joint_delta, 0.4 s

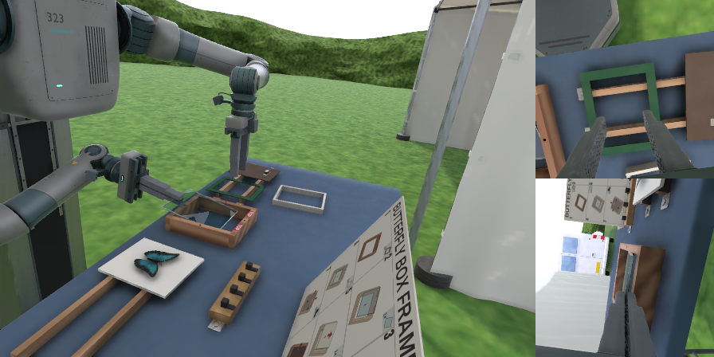R joints -5 8 -83 120 -81 -86 -22, 340 54 51, 98 0 -19, -19 0 -98, 2. L joints 69 57 -83 135 74 -90 78, 419 260 81, 0 0 -100, 0 100 0, 52. Torso joints 656. Base. Camera 769 -613 434, -26 89 -37, 94 32 10

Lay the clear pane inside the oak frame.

R500491511521549485466498 L499500500500499501500500 B500500500
